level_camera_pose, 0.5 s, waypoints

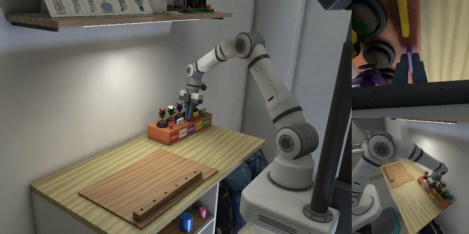R 82 564 1540, -10 99 -13, 78 -1 -63, 7. Base. Camera 665, 1 35 94, 100 -3 0
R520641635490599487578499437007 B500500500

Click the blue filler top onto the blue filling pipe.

R520641635490599487578499437018
